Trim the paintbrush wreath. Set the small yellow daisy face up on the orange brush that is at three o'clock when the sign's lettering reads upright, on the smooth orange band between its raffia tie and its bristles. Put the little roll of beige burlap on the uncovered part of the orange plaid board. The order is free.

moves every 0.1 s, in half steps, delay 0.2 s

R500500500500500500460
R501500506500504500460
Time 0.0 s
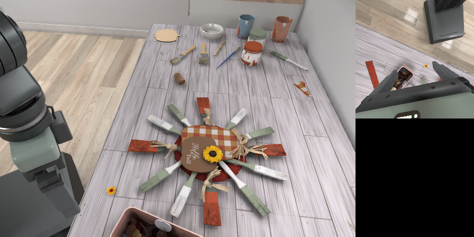C546 R450597304501600500449500586110e430530318

R504500512500510500460
R509500523500518500460
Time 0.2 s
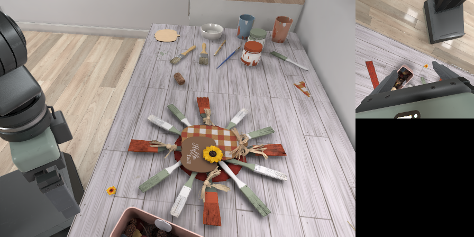C546 R451597304501600500450500587103e430530318

R513500532500526500470
R515500540500532500500
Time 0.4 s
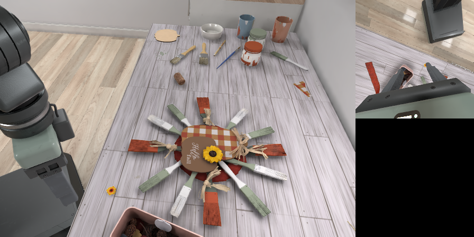C546 R452597306501600500456500590070e430530320

R515500543500536500500
R517500544500538500500
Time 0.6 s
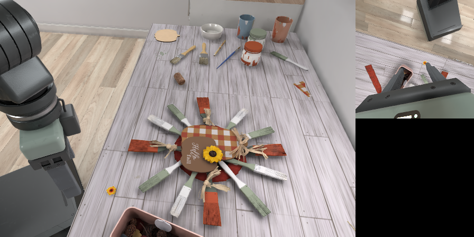C546 R453597311501600500467500594070e432530324

R516500546500538500500
R515500543502534501500
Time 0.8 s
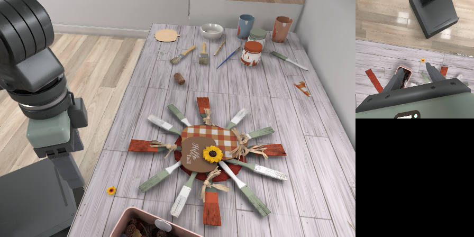C546 R455597315500600499481501598070e433530328

R516500538502532501500
R513500532500526500500
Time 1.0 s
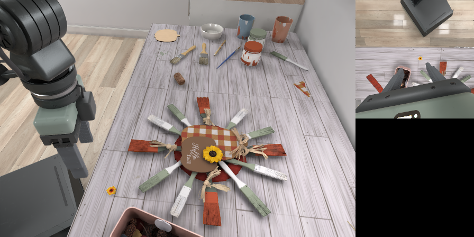C546 R457597320500600500494500600042e435530332

R508500524500518500500
R505500515500512500500
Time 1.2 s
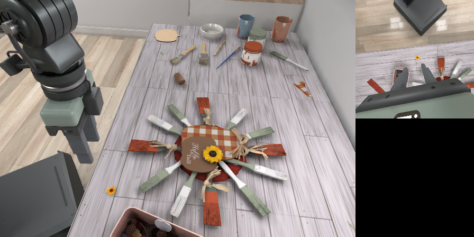C546 R458597324500600500505500600042e436530335

R503500507
R501500503501502498500
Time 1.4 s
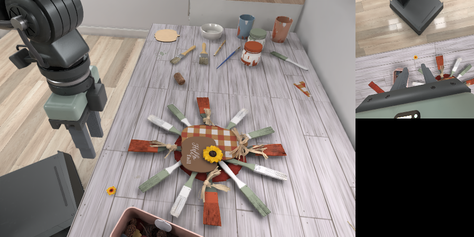C546 R459597326500600500510501600042e437530336

hold
hold
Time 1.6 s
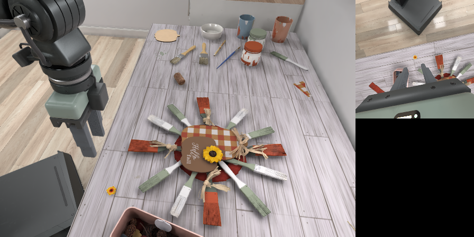C546 R459597326500600500510500599042e437530337

hold
R500502500
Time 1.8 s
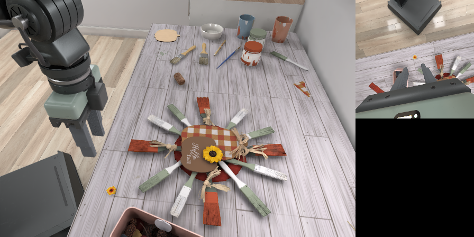C546 R459597326500600500510500599042e436530337

R500512500e503512499
R500524500e503524499
R500536500e503536499
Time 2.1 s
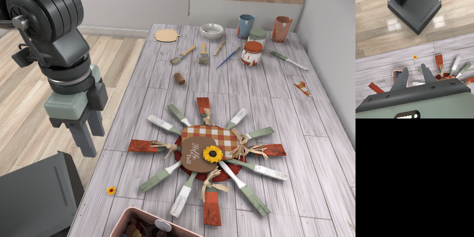C546 R459598326500600500510500599042e436531336

R500546500e503542499
R500554500e503544499
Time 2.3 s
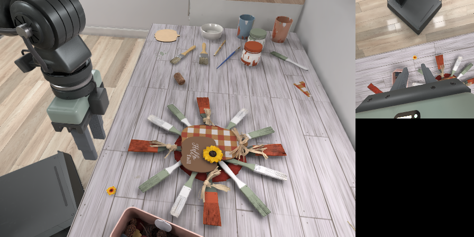C546 R459602326500600500510500599042e436535337

R500556500e503544499
R500556500e503544499
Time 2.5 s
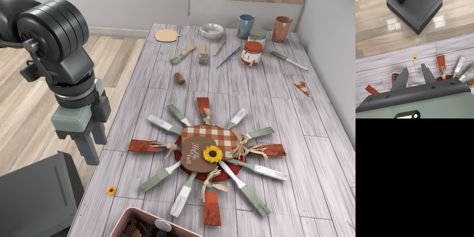C546 R459607326500600500510500599042e436540337

R500558500e503544499
R500556500e503544499
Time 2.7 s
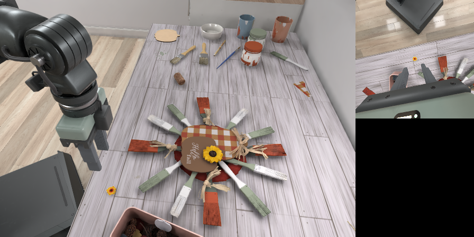C546 R459612326500600500510500599042e436545337

R500556500e503544499
R500558500e503544499
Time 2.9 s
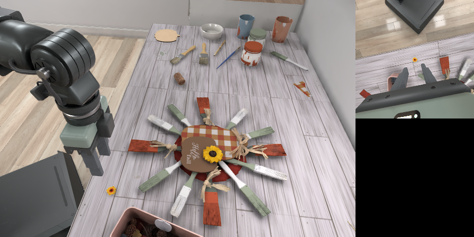C546 R459617326500600500510500599042e436550337

R500556500e503544499
R500556500e503544499
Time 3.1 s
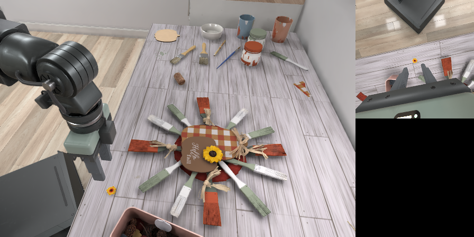C546 R459622326500600500510500599042e436555337

R500556500e503544499
R500558500e503544499
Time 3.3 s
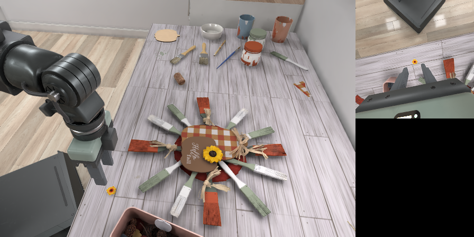C546 R459627326500600500510500599042e436560337

R500556500e503544499
R500556500e503544499
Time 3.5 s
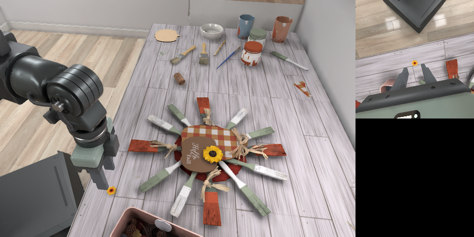C546 R459632326500600500510500599042e436565337

R500552500e503544499
R500542500e503542499
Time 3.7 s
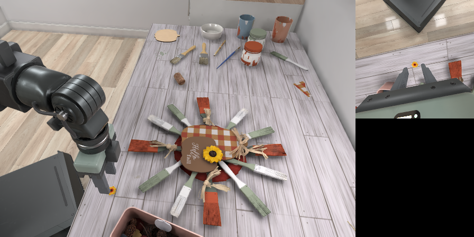C546 R459637326500600500510500599042e436570337

R500528500e503528499
hold
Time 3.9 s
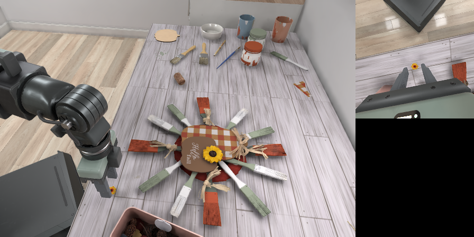C546 R459642326500600500510500599042e436575337

hold
hold
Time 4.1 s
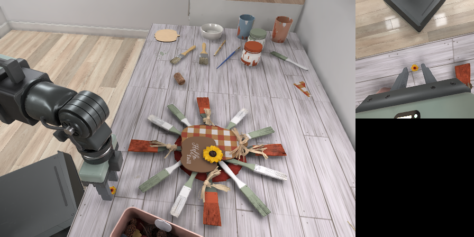C546 R459644326500600500510500599042e436576337

hold
R503500499500500500494
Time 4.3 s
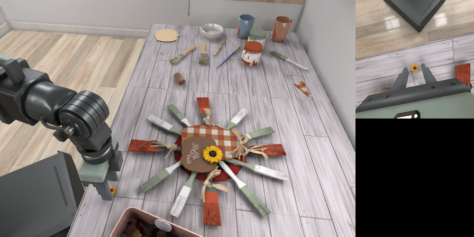C546 R459643326500600500510500599042e436576337

R504500498
hold
hold
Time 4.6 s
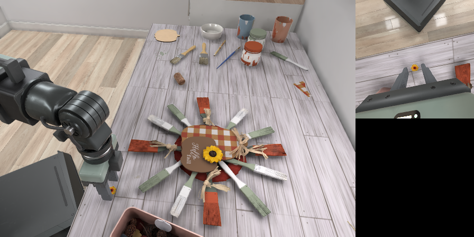C546 R459643326500600500510500599042e437576336

hold
hold
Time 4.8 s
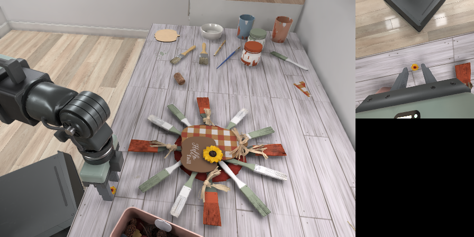C546 R460643326500600500510500599036e437576336

hold
R502500501
R502502501
R500504500
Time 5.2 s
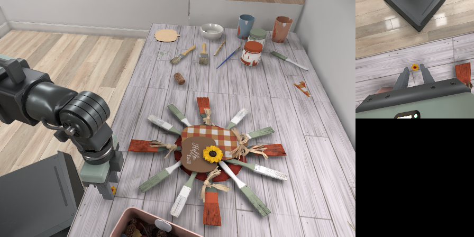C546 R460643326500600500510500599036e437576336

R500506500
R500508500
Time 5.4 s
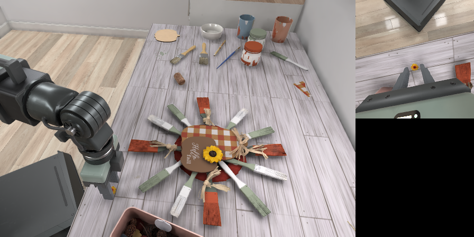C546 R460644326500600500510500599036e437577336

R500508500
R500506500
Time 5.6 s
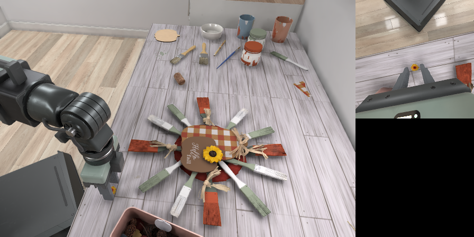C546 R460645326500600500510500599036e437578336

R500506500
R500506500
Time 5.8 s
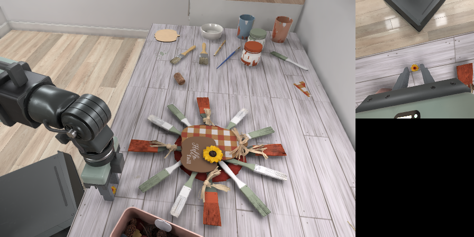C546 R460645326500600500510500599036e437578336

hold
hold
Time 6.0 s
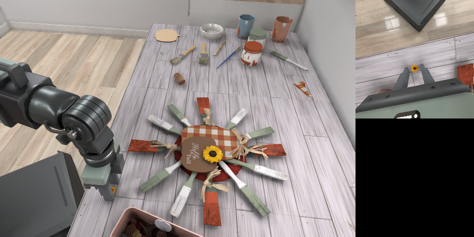C546 R460646326500600500510500599036e437579336

hold
R500500500500500500497
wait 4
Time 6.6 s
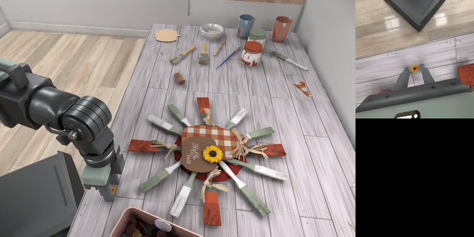C546 R460646326500600500510500599036e437579336

R500500500500500500497
hold
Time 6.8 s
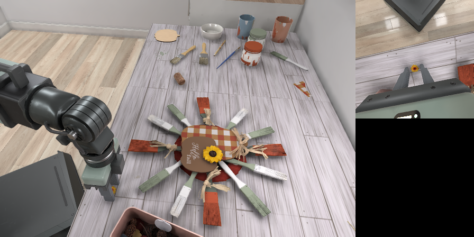C546 R460646326500600500510500599033e437579336

R500500500500500500497
hold
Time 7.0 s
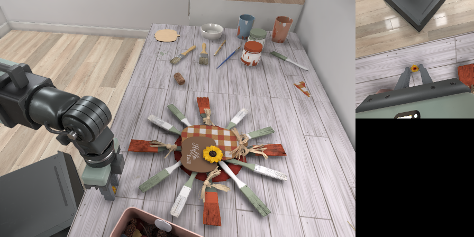C546 R460646326500600500510500599030e437579336

R500500500500500500497
hold
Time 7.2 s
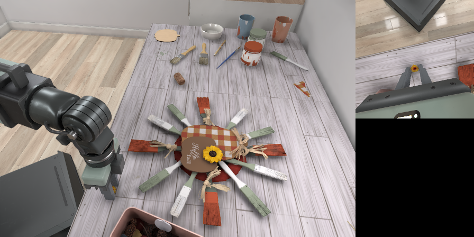C546 R460646326500600500510500599027e437579336

R500500500500500500497
hold
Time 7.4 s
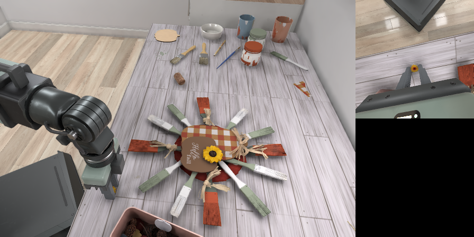C546 R460646326500600500510500599024e437579336

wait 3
R500496500
R500484500e503484499
R500466500e503468499
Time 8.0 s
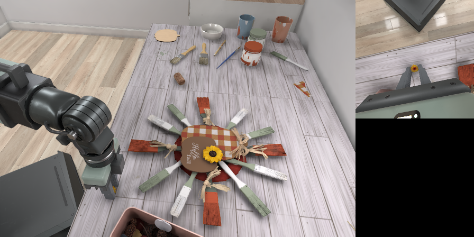C546 R460646326500600500510500599024e437579336

R500454500e503458499
R500450500e503454499
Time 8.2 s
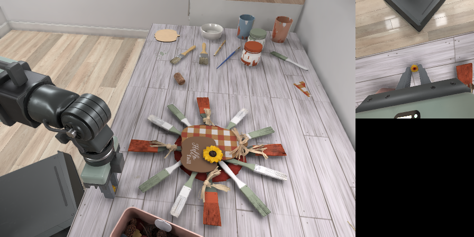C546 R460643326500600500510500599024e437576336

R500456500e503456499
R500468500e503468499
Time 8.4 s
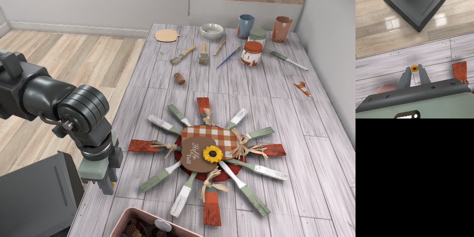C546 R460637326500600500510500599024e437570336

R500486500
hold
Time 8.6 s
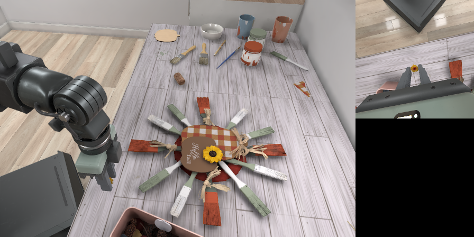C546 R460634326500600500510500599024e437566336

hold
hold
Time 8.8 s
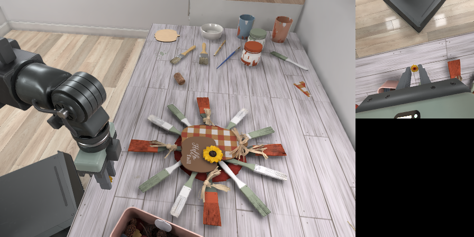C546 R460633326500600500510500599024e437566336

R503498499
R518498497
R538500496
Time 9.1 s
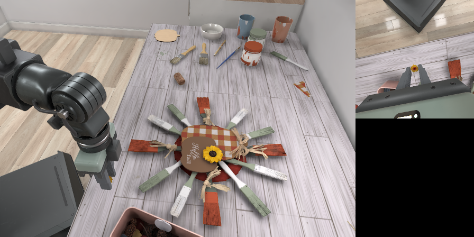C546 R460633326500600500510500599024e437566336

R564500493
R582500490
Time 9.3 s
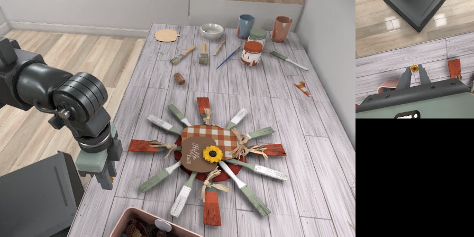C546 R462633325500600500510500599024e441566336

R597500488
R605500488
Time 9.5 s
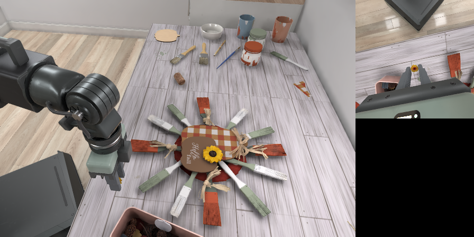C546 R470633324500600500510500599024e450566334

R607500487
R607500487
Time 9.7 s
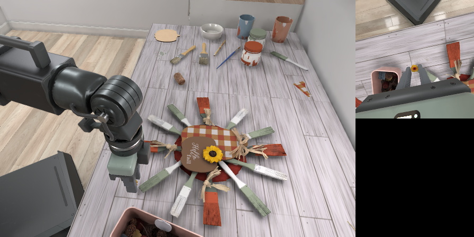C546 R481633323500600500510500599024e461566332

R605500488
R605500488
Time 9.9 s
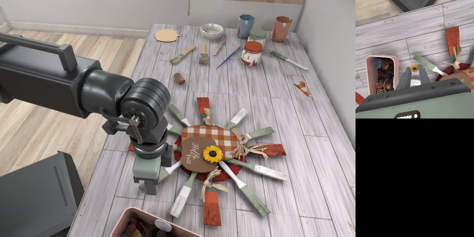C546 R493633321500600500510500599024e473566330

R597500488
R586500491
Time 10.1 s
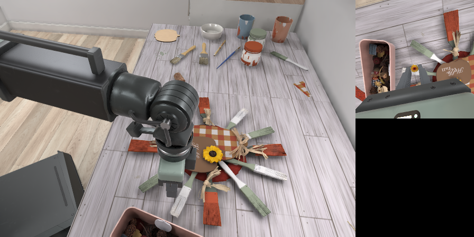C546 R504633320499600500510500599024e484566329

R566500492
R546500494
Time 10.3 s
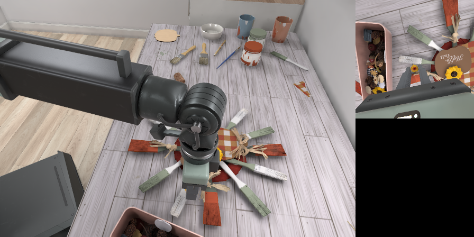C546 R514633318499600500511500599024e494566327

R525500497
R513500499
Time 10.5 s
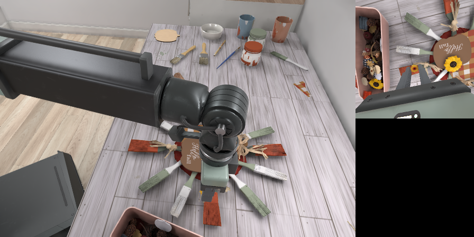C546 R521633318500600500510500599024e499566326

hold
hold
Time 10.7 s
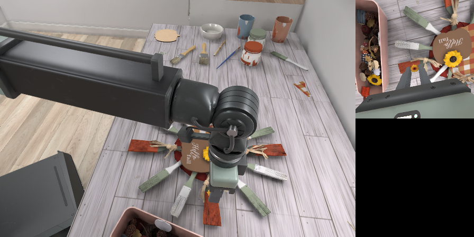C546 R523633317500600500510500599024e501566326

hold
R500504500
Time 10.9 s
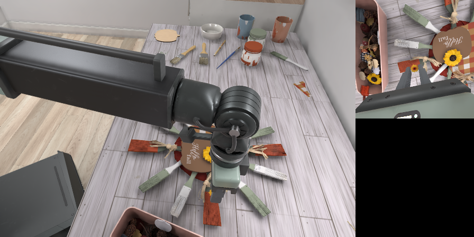C546 R524633317500600500510500599024e501566326

R500518500e502518501
R500532500e502532501
R500538500e503538499
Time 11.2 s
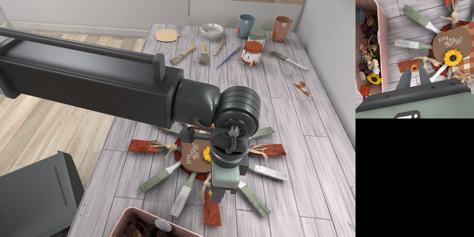C546 R524634317500600500510500599024e500568326

R500528500e503530499
R500512500e503514499
